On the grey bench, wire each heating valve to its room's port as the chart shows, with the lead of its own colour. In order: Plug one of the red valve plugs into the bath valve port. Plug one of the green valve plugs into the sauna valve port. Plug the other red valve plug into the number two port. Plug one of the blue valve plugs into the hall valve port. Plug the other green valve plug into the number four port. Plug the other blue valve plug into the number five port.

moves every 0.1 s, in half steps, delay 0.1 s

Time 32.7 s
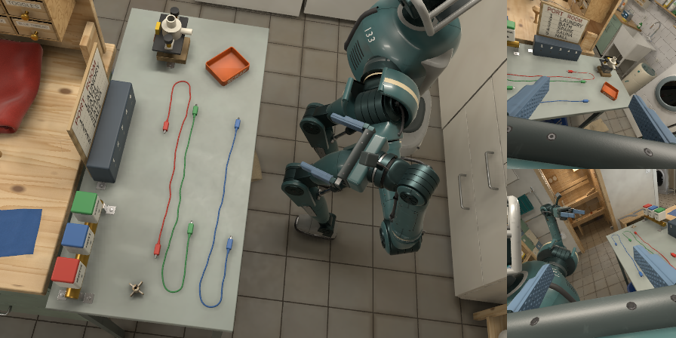C564 R561700493484517403403517519110e584762568 L553714364426535557551474582110e612767332

hold
B499502500
B495507500
B490514500
B486521500
B482527500
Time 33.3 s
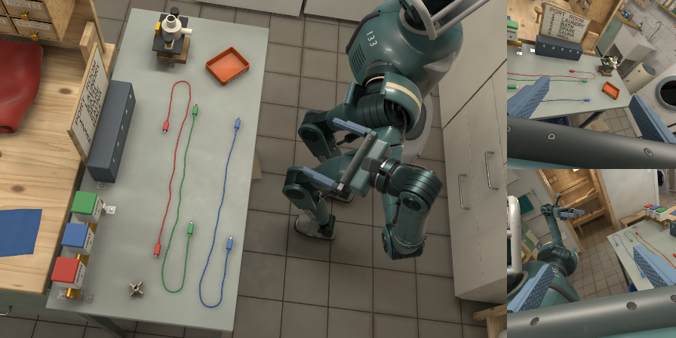C564 R562700487484517403403517519110e586762562 L555714359426535557551474582110e614767326

B479531500
B477534499
B477535499
B478534500
B479531500
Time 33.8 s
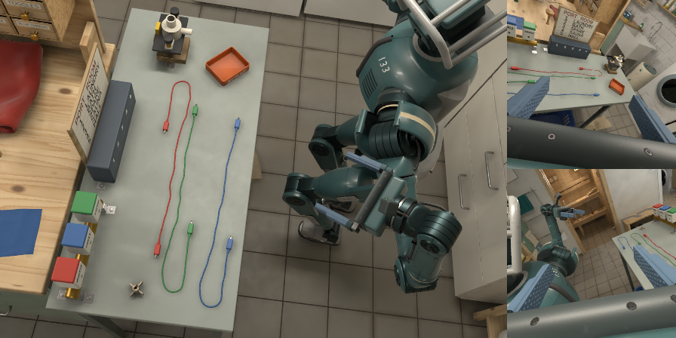C564 R568700468484517403403517519110e591762546 L560714340426535557551474582110e618767310

B482527500
B485522500
B489516500
B494509500
hold
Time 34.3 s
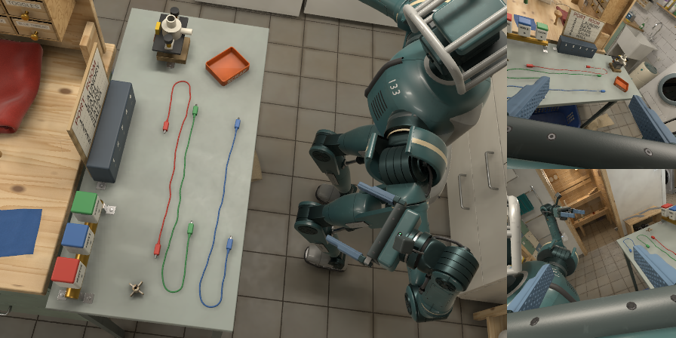C564 R572700454484517403403517519110e595762530 L564714326426535557551474582110e623767294

hold
hold
hold
hold
hold
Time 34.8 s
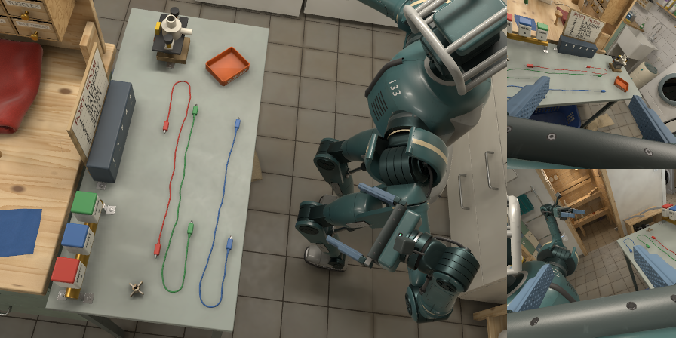C564 R572700454484517403403517519110e595762530 L564714326426535557551474582110e623767293

hold
L483516503497494496460
L463532507495486493460
L444550510493478488460
L429560512491474482460
L424566514490472480460e505476494
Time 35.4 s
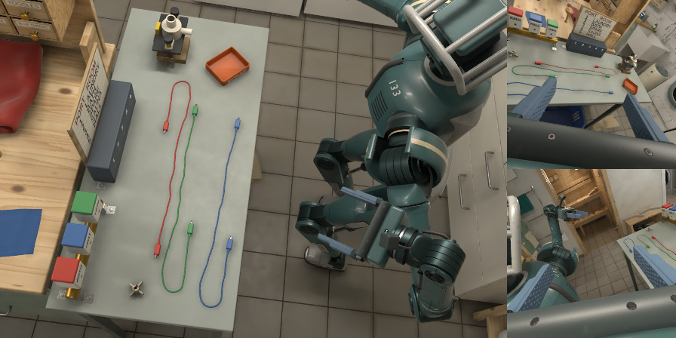C564 R572700454484517403403517519110e595762529 L556720327423541549542474587088e625767294

L421568515489470477460e494464486
L421570515491470478466e488454483
L421570517491470478500e470444479
L421568517493468479500
L418568518492466480500
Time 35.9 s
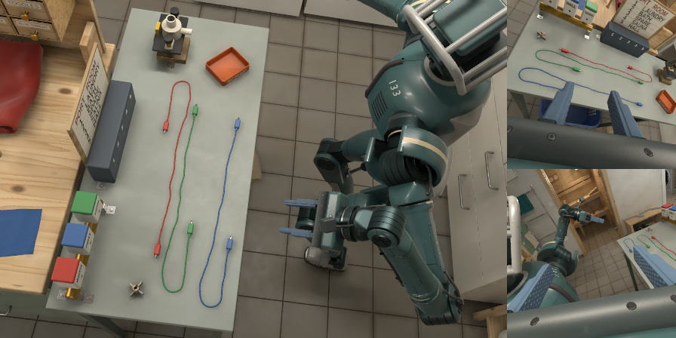C564 R572700454484517403403517519110e595762529 L536738331424560524512477597043e623757290

L418570518493466483500
L418570518494464486500
L416570517495464488500
L416570517493464492500
L417570515491462496500
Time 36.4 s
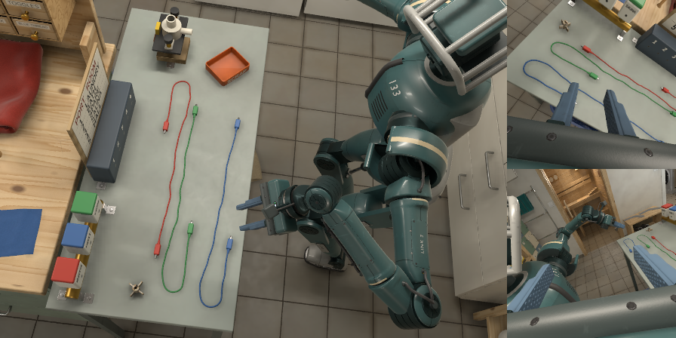C564 R572700454484517403403517519110e595762529 L511758336431573495475484595036e595740288

L417570515491462500500
L418568513490462502500
L420568510487462505500
L421568506484462506500e392506561
L424566505483464507500e400510567
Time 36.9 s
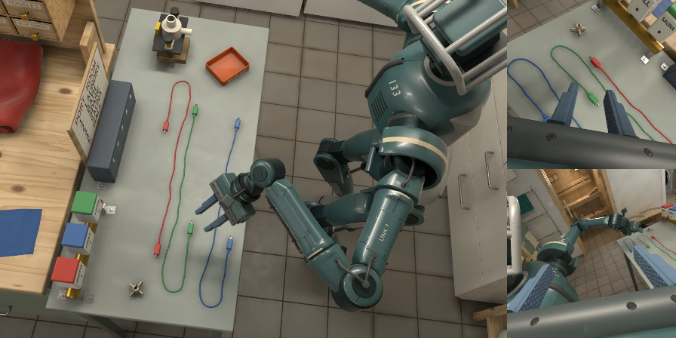C564 R572700454484517403403517519110e595762529 L492774339437571468447491584036e570739296

L429564503483466507500e412516571
L437562501482470505500
L452550499486476502500
L468536498492482503500
L483518498
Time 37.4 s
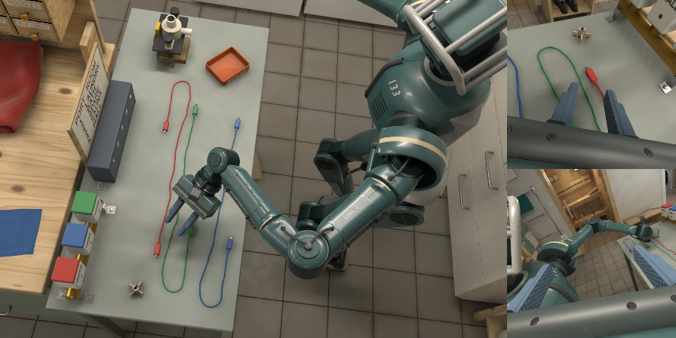C564 R571700454484517403403518519110e595762529 L474790339448562442426499567036e549743313

hold
L500500500500500500500
L500500500
L498502499
L489510486
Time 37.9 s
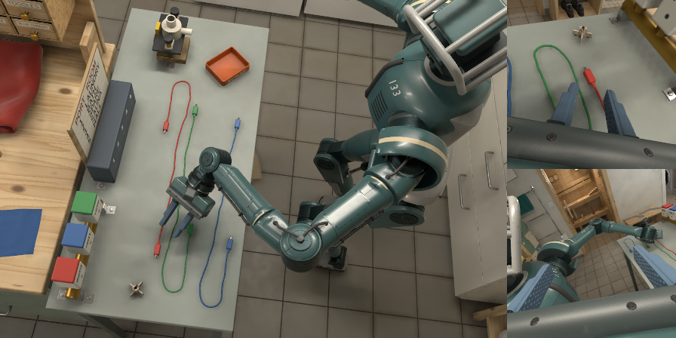C564 R572700454484517403403517519110e595762529 L472793339450561439423500563036e547744316

L480520472
L475526461
L473528460
L476528464
L482528473
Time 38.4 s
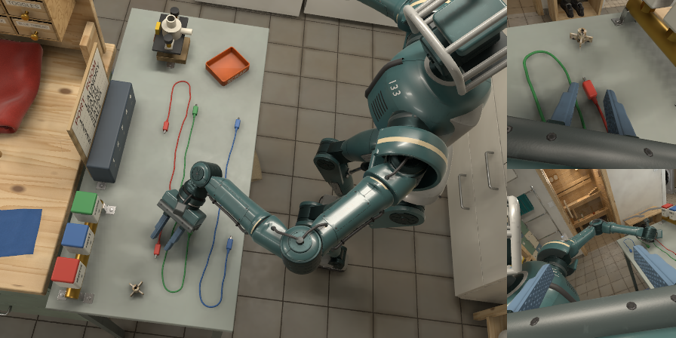C564 R572700454484517403403517519110e595762529 L467799331450561439423500563036e547746316

L489516486
hold
hold
L502500501500500500464
hold
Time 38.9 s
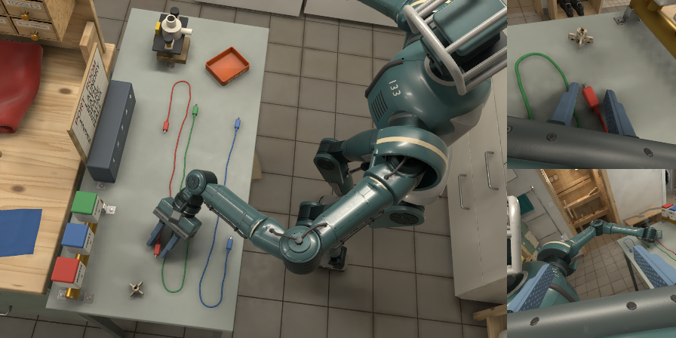C564 R572700454484517403403517519110e595762529 L465801328450561439423500563033e548747316

L500500500
hold
hold
hold
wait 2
L498478499500508500500
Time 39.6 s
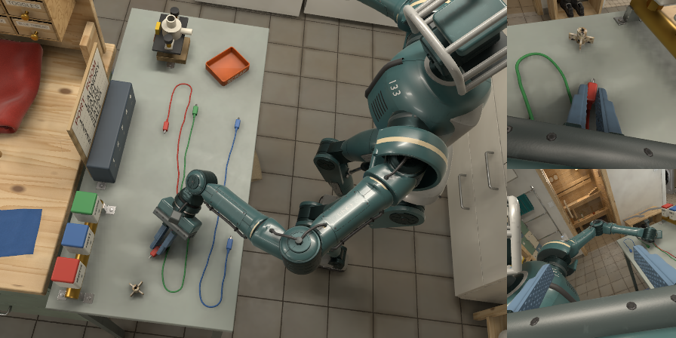C564 R572700454484517403403517519110e595762529 L465801328450561439423500563013e548747316

L496454498500516500500
L492436494500526500500
L487432489500532500500
L483432480500538500500
L480436472500540500500
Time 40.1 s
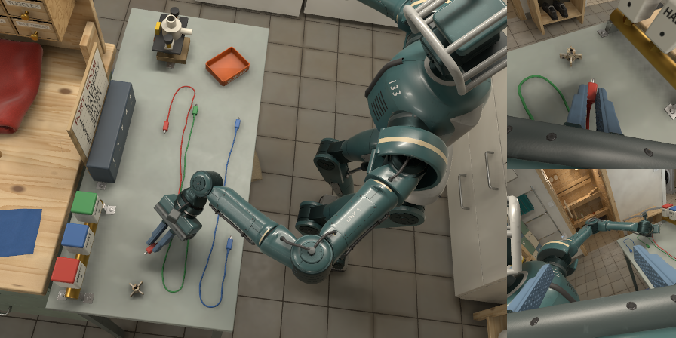C564 R572700454484517403403517519110e595762529 L463788327438561450437500578013e556742307

L473442464500540500500
L469452458501538498500
L466464452501540498500
L463474448500540500500
L457490448500540500500
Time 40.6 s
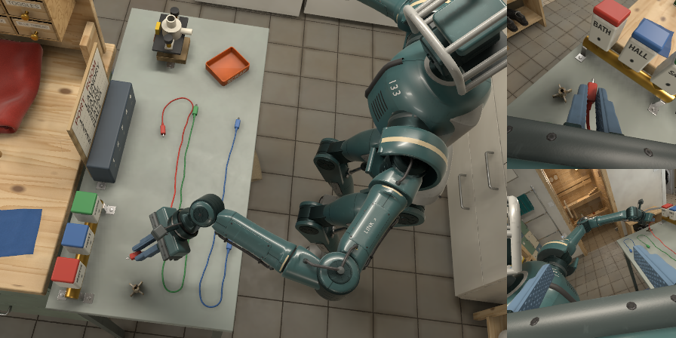C564 R572700454484517403403517519110e595762529 L455775316425562476470500595013e565739299

L453504450500540500500
L452520461500538500500
L455532474499536502500e471504519
L464532487499528502500e472504522
L478524496499520502500
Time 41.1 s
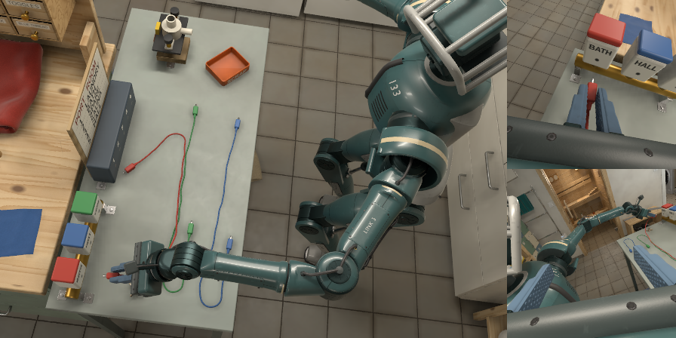C564 R572700454484517403403517519110e595762529 L443779305421561503503500600013e560740303

L490514502
hold
hold
hold
hold
L486500502
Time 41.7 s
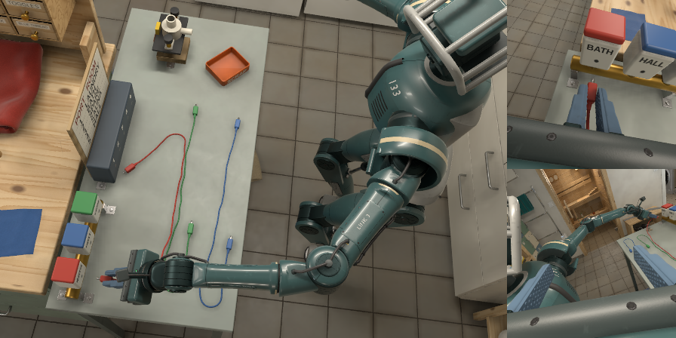C564 R572700454484517403403517519110e595762529 L441781305421561508510500600013e559741304

L469498505
L463500507
L467498504
L473498500
L478500500
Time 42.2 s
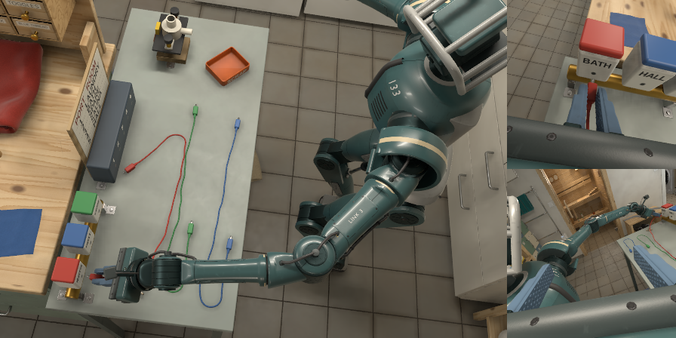C564 R572700454484517403403517519110e595762529 L434781306421561508510500600013e552742310

L479500501
L479498503
L475498501
L475498501
L487496500
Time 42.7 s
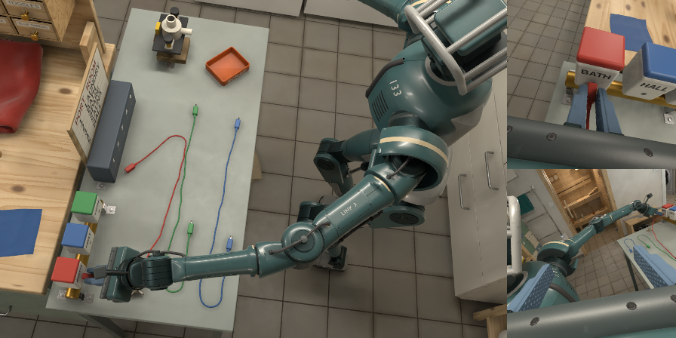C564 R572700454484517403403517519110e595762529 L430781307423563508510499599013e546743318

L494498499
L500498500
L504498500
L504498500
hold
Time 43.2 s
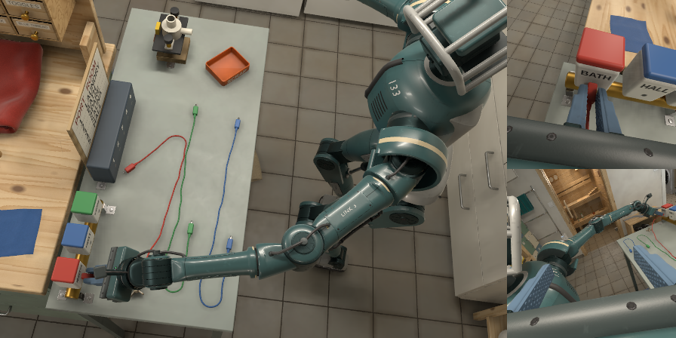C564 R571700454484517403403517519110e595762529 L430781307421561508510500600013e547743316

hold
L504496500500502500523
hold
hold
hold
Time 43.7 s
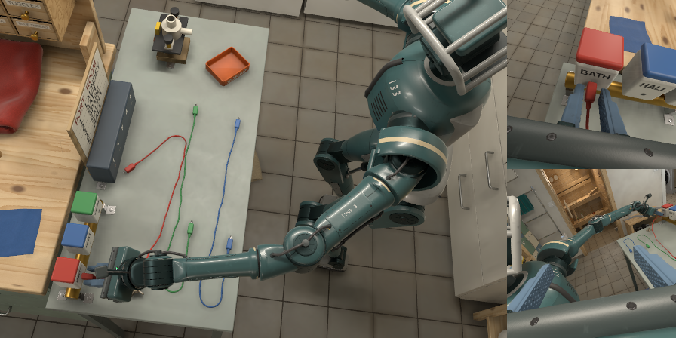C564 R572700454484517403403517519110e595762529 L431781307421561508510500599031e548743315

hold
hold
L509494500
L526482497
L550474498500506500500
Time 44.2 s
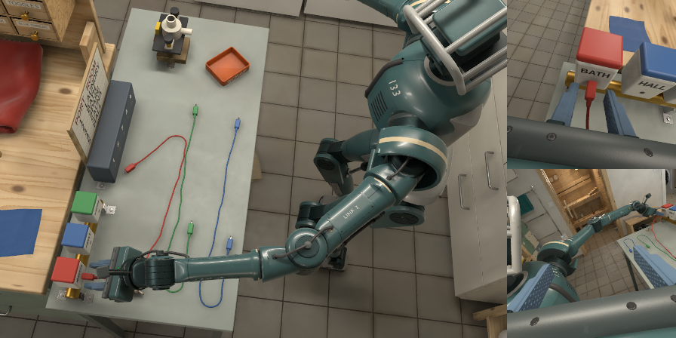C564 R571700454484517403403518519110e595762529 L433779306421561508510500599036e551742311

L574476503501518498500
L587482509501530498500
L590490515501536498500
L591498522499538497500
L591502529499540497500
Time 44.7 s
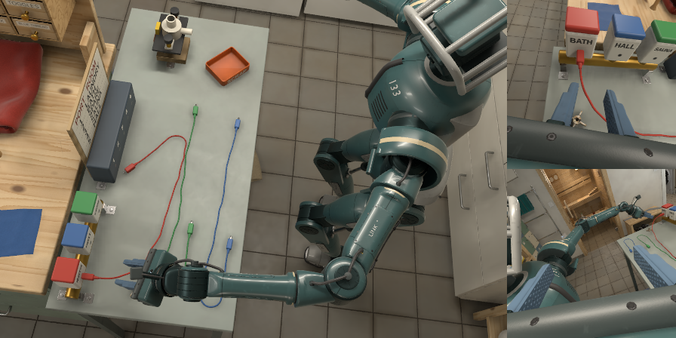C564 R572700454484517403403517519110e595762529 L453775308425562524531500595036e567740298

L591508533501540498500
L590512535501540498500
L588518539501540498500
L584522541501542498500
L583528545501542498500
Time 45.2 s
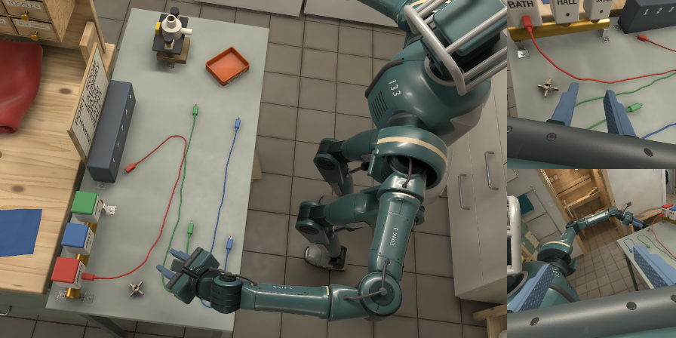C564 R572700454484517403403517519110e595762529 L476778318439563548562501578036e583739290

L576532548501540498500
L561540552499538497500
L542548556499536497500
L517546551501532498500
L495536533500524500500
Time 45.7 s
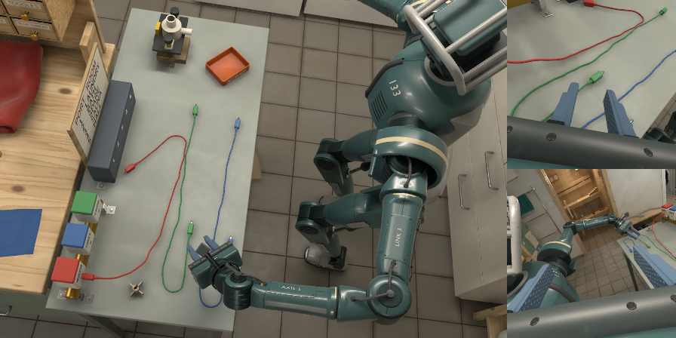C564 R572700454484517403403517519110e595762529 L492788331459564565585500553036e588738289

L488520516500514500500
L492508507
hold
hold
hold
L494512513
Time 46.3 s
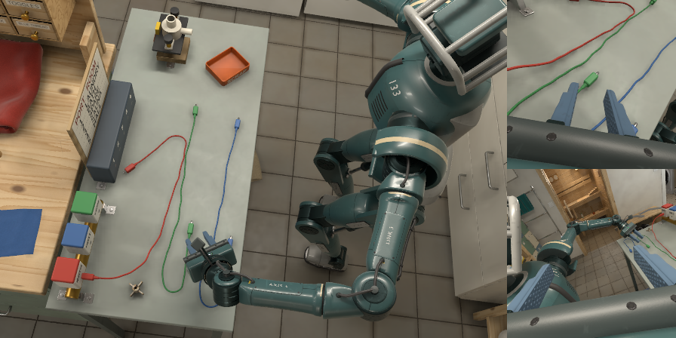C564 R572700454484517403403517519110e595762529 L490792335465564569589500545036e582739291

L487524527
L482534538
L482538538
L484536532
L488530525
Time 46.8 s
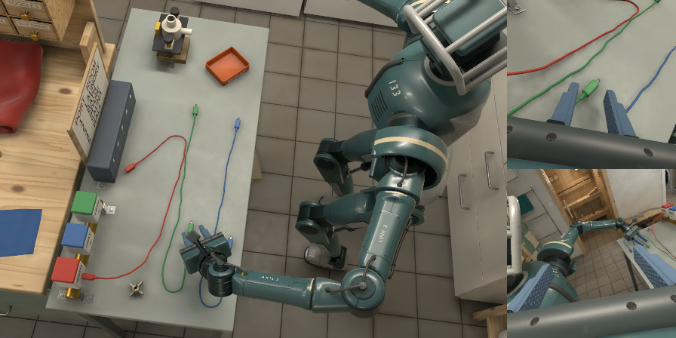C564 R572700454484517403403517519110e595762529 L487798341465564569589500545036e576741293

L493516514
hold
L500500500
L500500500500500500464
hold
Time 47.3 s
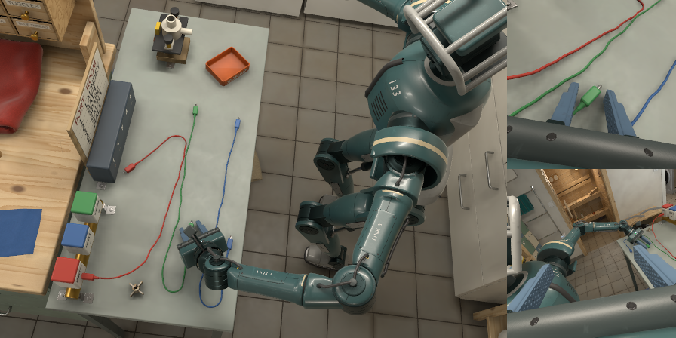C564 R572700454484517403403517519110e595762529 L485802345465564569589500545033e574743294

hold
hold
hold
hold
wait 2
L498480499500494500500
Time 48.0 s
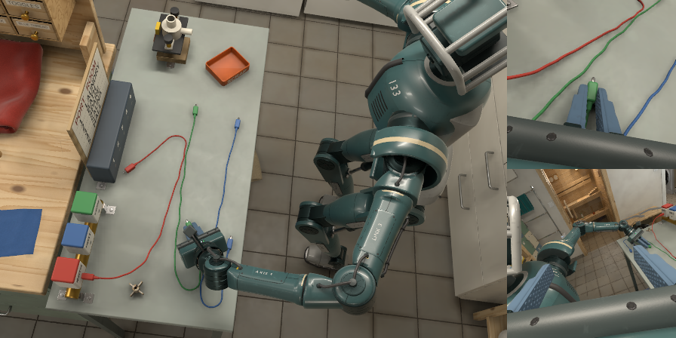C564 R572700454484517403403517519110e595762529 L485802345465564569589500545013e574743294

L494458499500488500500
L487442498500478500500
L482438500500472500500
L473434500500468500500
L464434500500464500500
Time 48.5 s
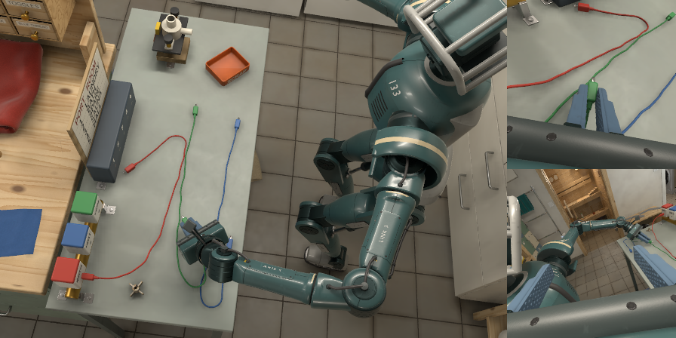C564 R572700454484517403403517519110e595762529 L483792345456564563582500558013e578740292

L455440500500464500500
L448448501500464500500
L441460502500464500500
Re500500500 L434466503499464502500e459494520
L429480503499464502500e449492526
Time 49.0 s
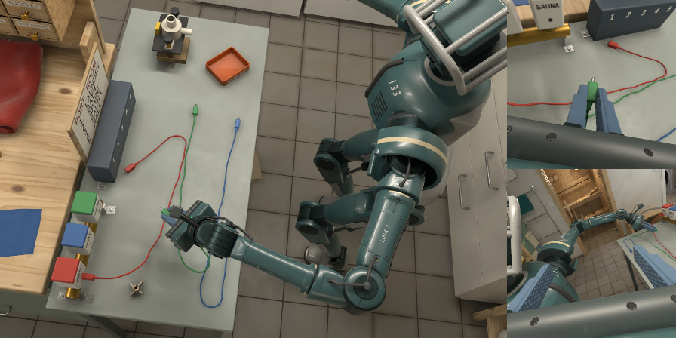C564 R572700454484517403403517519110e595762529 L471777345438564546559500581013e575740294

L428488502500462500500e445494531
L428506501500462500500e444498537
L431516500500464500500e445498540
L437526501500466500500
L448532501499468502500
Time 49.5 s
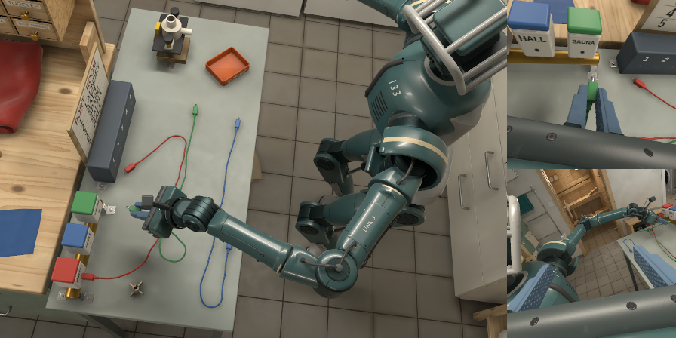C564 R572700454484517403403517519110e595762529 L452775346427564523530500595013e560738303

L462532499499474502500
L477524498500482500500
L490514497
hold
hold
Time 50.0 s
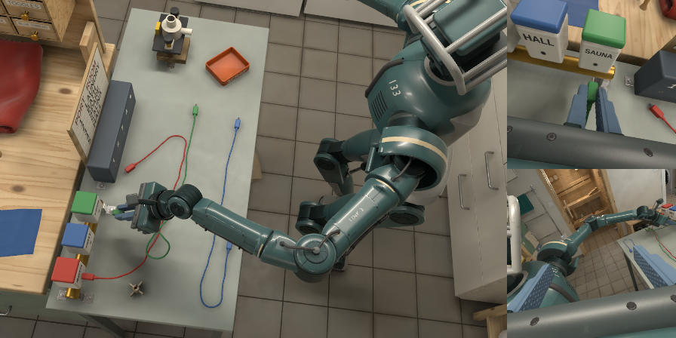C564 R572700454484517403403517519110e595762529 L442781346423564508510500599013e552740310

hold
hold
hold
L487500500
L472500502500498500500
L469500505
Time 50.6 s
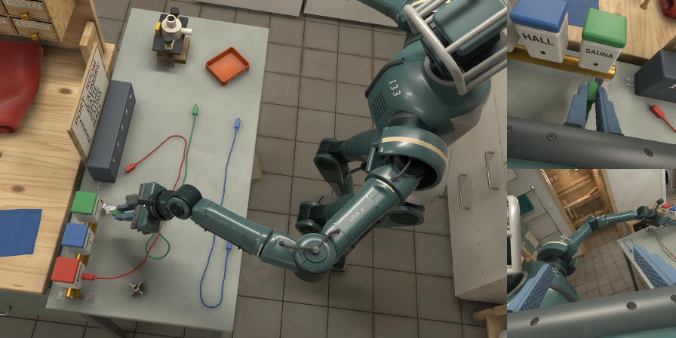C564 R572700454484517403403517519110e595762529 L442782345423564508510500599013e552740310

L476500504
L481498502
L482498500
L481498502
L477498502
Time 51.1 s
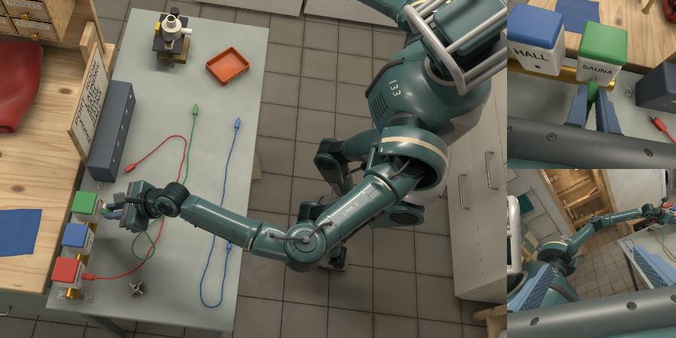C564 R572700454484517403403517519110e595762529 L436782346424564508510500600013e547740316

L475498501
L475498501
L485498499
L492498498
L498498499
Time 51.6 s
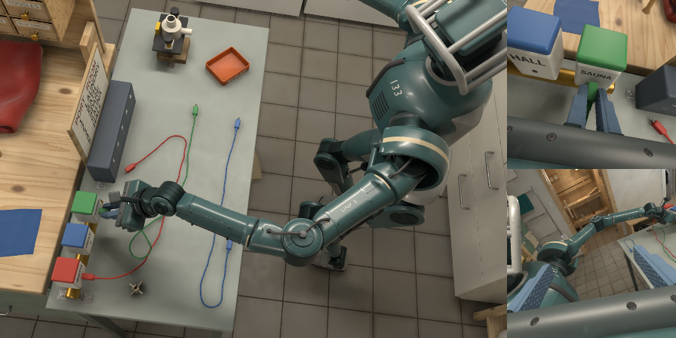C564 R572700454484517403403517519110e595762529 L434782346425565508510500600013e546741318

L503498499
L504498500
hold
hold
L503496499500500500523
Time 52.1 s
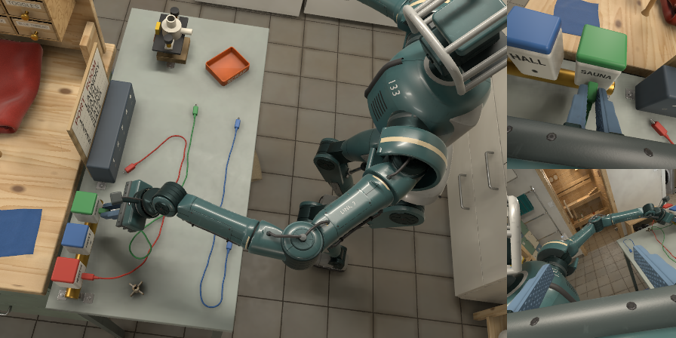C564 R571700454484517403403518519110e595762529 L434782346423564508510500600013e546741317

hold
hold
hold
L500502500
hold
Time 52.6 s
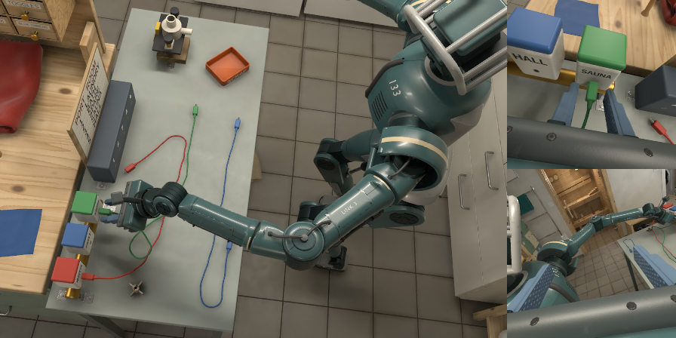C564 R572700454484517403403517519110e595762529 L435781346423564508510500600036e547741316

L504498500
L516488499
L529476501
L544474519500494500500
L552478543499488502500
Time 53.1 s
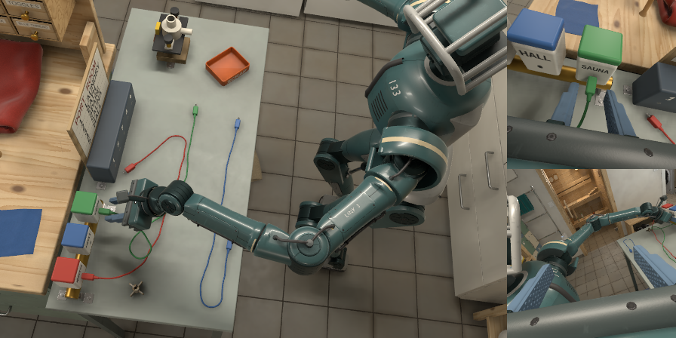C564 R572700454484517403403517519110e595762529 L440778347423564506508500600036e550739312

L548490570499482502500e497490505
L537506583501478503500e476496526
L529518592500476504500e461504543
L525526590498474504500e456508559
L519528589498476504500
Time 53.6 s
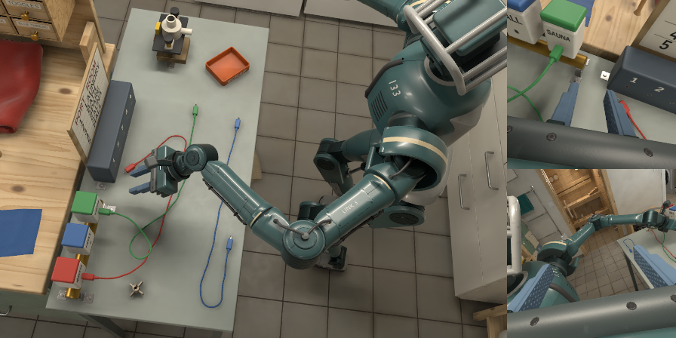C564 R572700454484517403403517519110e595762529 L450779369421561490488501599036e544739320

L515534588500476504500
L510540580501476503500
L505540572501480503500
L497538547499484502500
L493532523499488502500
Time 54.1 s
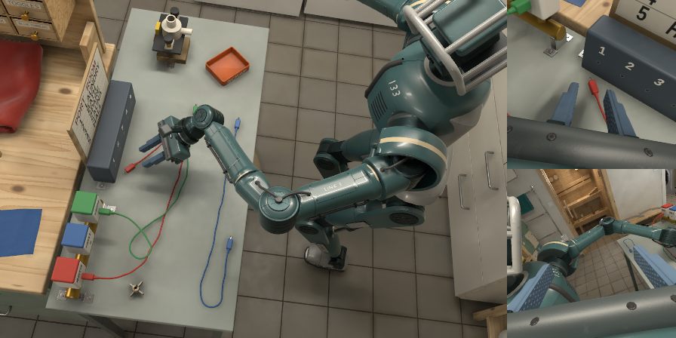C564 R572700454484517403403517519110e595762529 L452789388423559475469500595036e534745340

L494518508
hold
hold
hold
L487512496500500500496
L471524490
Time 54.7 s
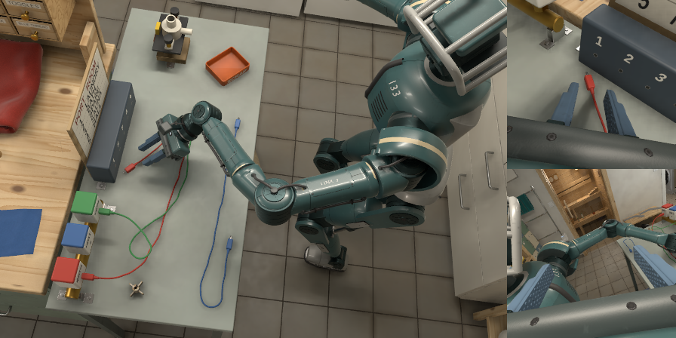C564 R572700454484517403403517519110e595762529 L451792389424559473467500594036e533746343

L462534486
L461536483
L467534486
L474528490
L487518496
